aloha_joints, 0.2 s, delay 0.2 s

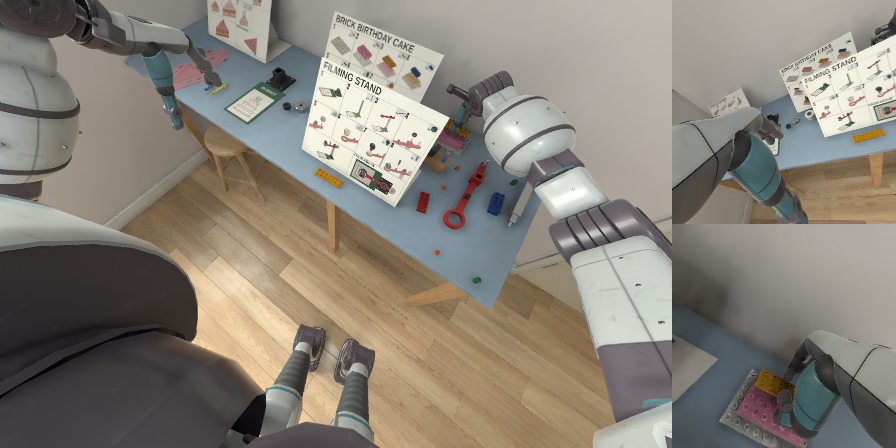R joints 77 25 -60 61 30 -61 57, 957 -199 48, 2 8 -100, 95 -32 0, 7, tips 24 39 133, 26 76 136, 9 55 78. L joints 16 57 30 136 61 -96 24, 494 450 344, 0 0 -100, -100 0 0, 119, tips 21 14 152, 30 -130 154, 6 -130 154. Torso joints 496. Base. Camera 163 20 679, 39 13 -91, 31 -95 0
[0.282, 0.989, 0.521, 2.368, 1.069, -1.679, 0.420, 1.00, 0.021, 0.014, 0.152, 0.030, -0.130, 0.154, 0.006, -0.130, 0.154, 1.346, 0.438, -1.040, 1.073, 0.516, -1.056, 1.000, 0.06, 0.024, 0.039, 0.133, 0.026, 0.076, 0.136, 0.009, 0.055, 0.078, 0.496, 0.000, 0.000, 0.000]

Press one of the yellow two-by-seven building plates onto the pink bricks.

[0.280, 0.987, 0.522, 2.366, 1.069, -1.678, 0.418, 1.00, 0.021, 0.014, 0.152, 0.030, -0.130, 0.154, 0.006, -0.130, 0.154, 1.343, 0.433, -1.042, 1.062, 0.504, -1.047, 1.004, 0.00, 0.025, 0.048, 0.129, 0.028, 0.067, 0.131, 0.009, 0.055, 0.078, 0.496, 0.000, 0.000, 0.000]
